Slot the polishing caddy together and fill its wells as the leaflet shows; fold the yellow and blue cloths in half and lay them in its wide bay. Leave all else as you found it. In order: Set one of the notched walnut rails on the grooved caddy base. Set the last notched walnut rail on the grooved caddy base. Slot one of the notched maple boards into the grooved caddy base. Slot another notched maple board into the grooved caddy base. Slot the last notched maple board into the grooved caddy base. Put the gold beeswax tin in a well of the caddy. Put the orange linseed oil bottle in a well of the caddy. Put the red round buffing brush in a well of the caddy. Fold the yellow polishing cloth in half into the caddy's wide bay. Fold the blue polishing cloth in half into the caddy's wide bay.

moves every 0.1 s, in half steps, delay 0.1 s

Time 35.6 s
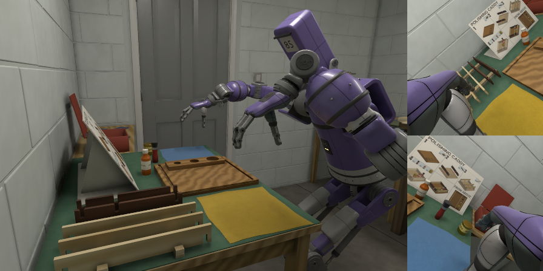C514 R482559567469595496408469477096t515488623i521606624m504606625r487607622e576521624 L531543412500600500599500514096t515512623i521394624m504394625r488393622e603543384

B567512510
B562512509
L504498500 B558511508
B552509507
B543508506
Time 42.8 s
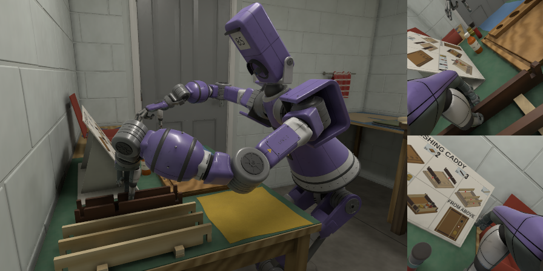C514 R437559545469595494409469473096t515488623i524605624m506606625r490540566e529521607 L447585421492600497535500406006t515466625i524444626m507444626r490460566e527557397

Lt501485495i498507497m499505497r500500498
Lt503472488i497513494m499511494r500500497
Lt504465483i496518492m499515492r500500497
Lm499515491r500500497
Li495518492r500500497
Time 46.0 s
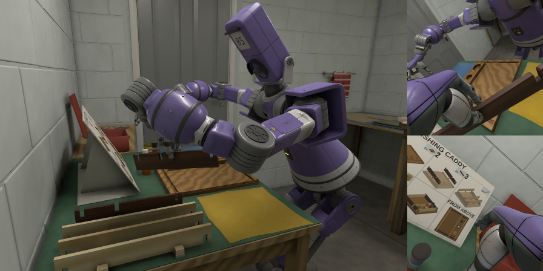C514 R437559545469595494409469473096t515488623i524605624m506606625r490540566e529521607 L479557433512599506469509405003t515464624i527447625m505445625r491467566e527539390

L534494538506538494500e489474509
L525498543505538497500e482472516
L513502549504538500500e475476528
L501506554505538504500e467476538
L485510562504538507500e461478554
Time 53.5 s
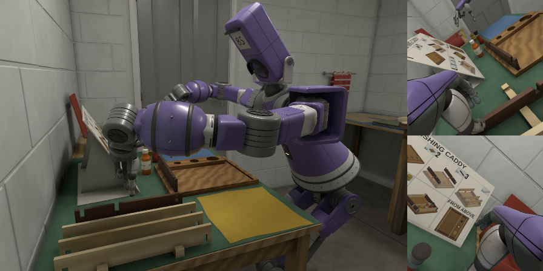C514 R437559545469595494409469473096t515488623i524605624m506606625r490540566e529521607 L452574408500600500536500407028t515475625i524432625m506432625r490460566e530530386

L500508500
hold
hold
L498518501t500496500i500503500m500502500
L499534503t500494500i500505500m500504500
L501542502i500505500m500504500e502512499
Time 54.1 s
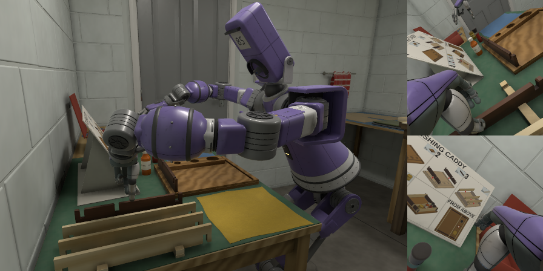C514 R437559545469595494409469473096t515488623i524605624m506606625r490540566e529521607 L452579408500600500536500407025t515473625i524433625m506433625r490460566e530533386

L500534500t500495500i500505500m500505500
L500520500t500495500i500505500m500504500
L500508500t500495500i500505500m500505500
Lt500495500i500505500m500505500
Lt500495500i500505500m500505500
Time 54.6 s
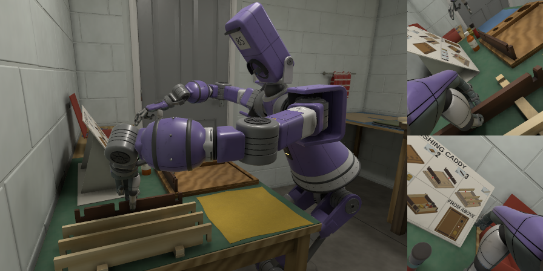C514 R437559545469595494409469473096t515488623i524605624m506606625r490540566e529521607 L452585408500600500535500406010t515465625i524441625m506440625r490460566e530534386

Lt500495500i500505500m500505500
Lt500498499i500501499m500501500
Lt502485494i498507497m499505497r500499499
Lt503472488i497512495m499511494r500500497
Lt505465482i496517492m499516491
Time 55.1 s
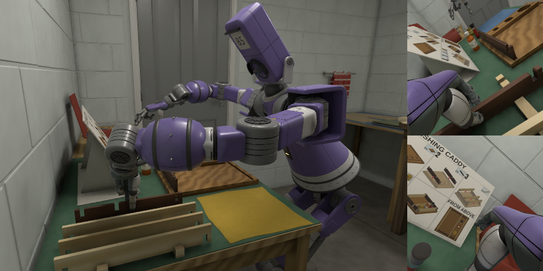C514 R437559545469595494409469473096t515488623i524605624m506606625r490540566e529521607 L452585408500600500535500406005t515464625i524444625m506443625r490460566e530534386

Li497518492r500500497
Li497518492r500500497
Lt504467483
Lr500504501
hold
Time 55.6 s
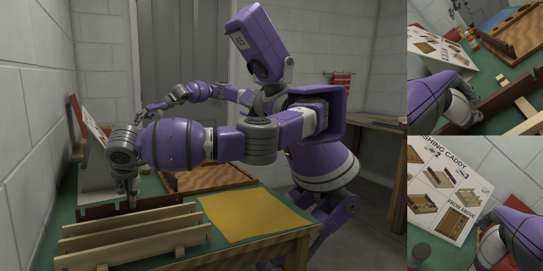C514 R437559545469595494409469473096t515488623i524605624m506606625r490540566e529521607 L452585408500600500536500407003t516462624i525444625m510444625r490460561e530535386

hold
Lr501503503
hold
Lr501502503
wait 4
L500480500
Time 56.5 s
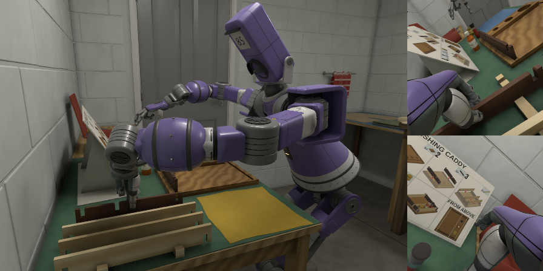C514 R437559545469595494409469473096t515488623i524605624m506606625r490540566e529521607 L452585408500600500535500407003t516462624i524444625m510444625r491466567e530535386

L502458503
L512436511501506502500
L525428524501514502500
L544446546504524502500
L559468562506532501500e525492479
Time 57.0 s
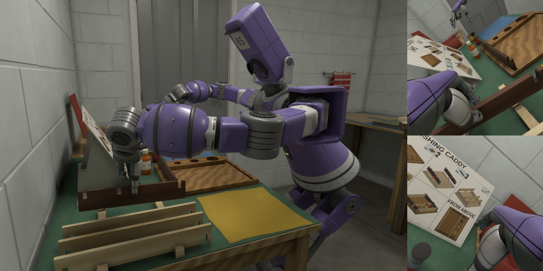C514 R437559545469595494409469473096t515488623i524605624m506606625r490540566e529521607 L455571412499600501529501404003t515462624i524444625m510444625r491466567e533530383

L569482570506538501500e527496480
L571484573507540503500e522498483
L569486574507538503500e516502487
L569486574506538501500e512506492
L569488574506538501500e503502498
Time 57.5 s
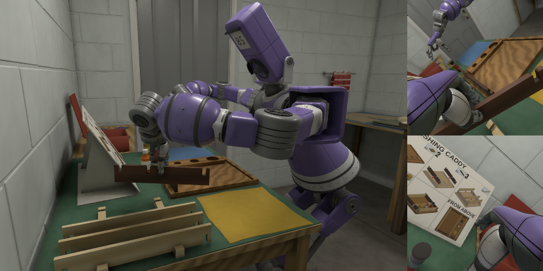C514 R437559545469595494409469473096t515488623i524605624m506606625r490540566e529521607 L473567431497600506495506400003t515462624i524444625m510444625r491466567e538529379

L569492574506538501500e497502502
L571494576504540500500e490500507
L571494580504540500500
L570496579502538499500
L570500579502538499500
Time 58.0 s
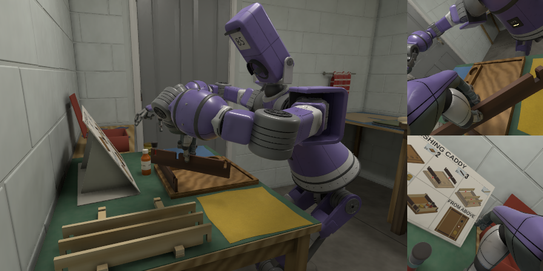C514 R437559545469595494409469473096t515488623i524605624m506606625r490540566e529521607 L492565452499600510460509409003t515462624i524444625m510444625r491466567e535530381

L570504579500538500500
L570506583499538498500e458500539
L570508583499538498500e454496547
L568510582497538499500e449498557
L570510583497538499500e445502566
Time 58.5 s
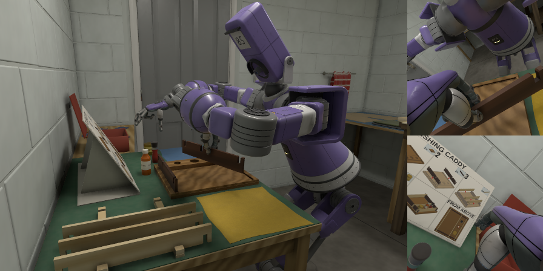C514 R437559545469595494409469473096t515488623i524605624m506606625r490540566e529521607 L511566473502600508431508428003t515462624i524444625m510444625r491466567e524530393

L570510583496538498500e445502576
L569510581496538498500e447502584
L569512581497538499500e450500596
L561526572497532499500e460510590
L550538558499526498500e472520578
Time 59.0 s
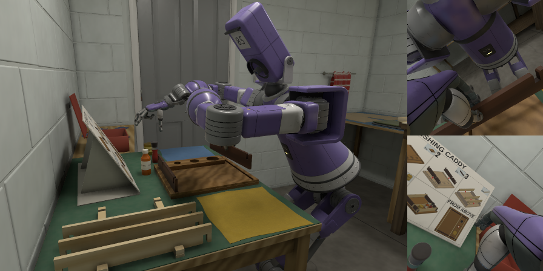C514 R437559545469595494409469473096t515488623i524605624m506606625r490540566e529520607 L530569495505600503411506456003t515462624i524444625m510444625r491466567e510530416

L526542533499516498500e485524548
L509538511e496522517
L501524502e501512497
L500508500
hold
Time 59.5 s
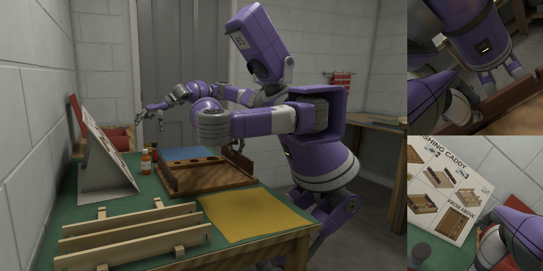C514 R437559545469595494409469473096t515488623i524605624m506606625r490540566e529521607 L535578501506600501407506464003t515462624i524444625m510444625r491466567e508535422

hold
L499502498501498502500
L499506498501496502500
L500510500500496500500
L501512502500496500500
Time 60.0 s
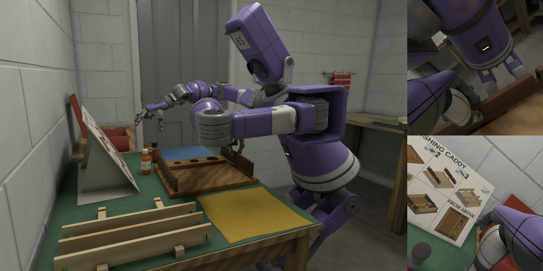C514 R437559545469595494409469473096t515488623i524605624m506606625r490540566e529521607 L535579501505600502408506462003t515462624i524444625m510444625r491466567e509535421

L501512502502494499500
L500506500
L499502498500498500500
L500504500
L500508500
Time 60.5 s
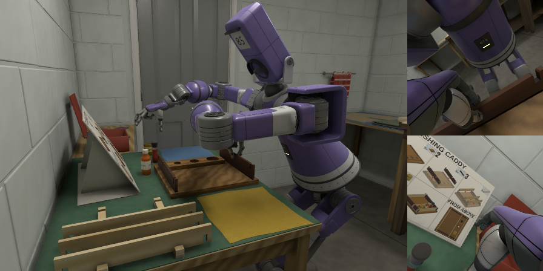C514 R437559545469595494409469473096t515488623i524605624m506606625r490540566e529521607 L535581501506600503409506460003t515462624i524444625m510444625r491466567e509537420

L500510500
L498510501
L498510501
L500510500
L499512498
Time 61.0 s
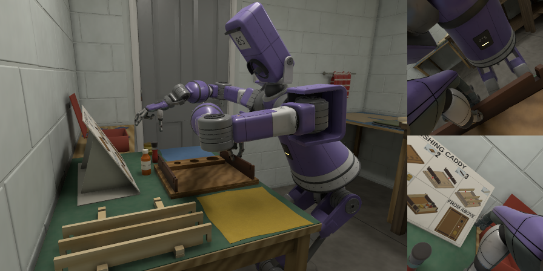C514 R437559545469595494409469473096t515488623i524605624m506606625r490540566e529521607 L535583501506600503409506460002t515462624i524444625m510444625r491466567e509538420

L499516498
L499520498
L500500500
hold
L500500500
hold
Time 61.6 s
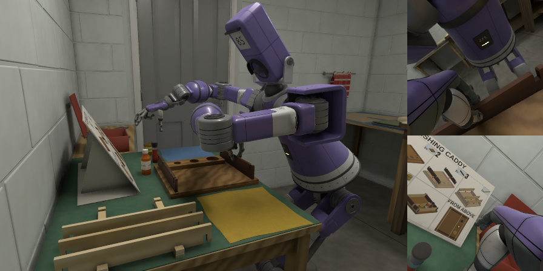C514 R437559545469595494409469473096t515488623i524605624m506606625r490540566e529521607 L535583501506600502409506460002t515461624i524444625m510443625r491466567e509538420

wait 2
L500498500
L500494500
L500488500
L500486500
L500490500501500502500
L499496498504500502500
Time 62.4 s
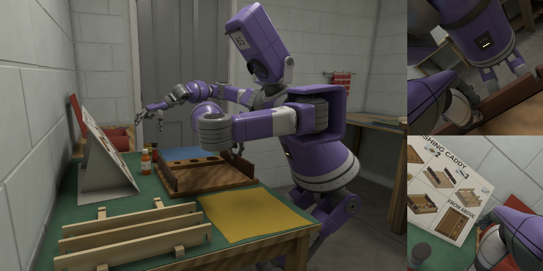C514 R437559545469595494409469473096t515488623i524605624m506606625r490540566e529521607 L535581501505600503409506460003t515462624i524444625m510443625r491466567e509537420

L499502498504500502500
L499508498
L500510500
L500510500
L500510500
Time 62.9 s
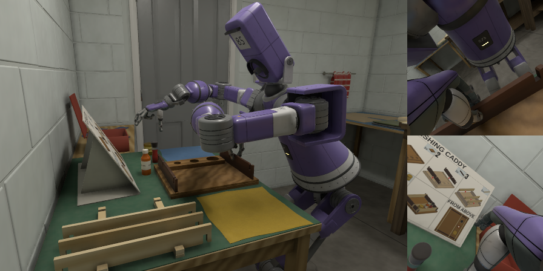C514 R437559545469595494409469473096t515488623i524605624m506606625r490540566e529521607 L534582501504600505409506460003t515462624i524444625m510443625r491466567e510538419

L500512500
L500512500
L499516498
L499520498
L500500500
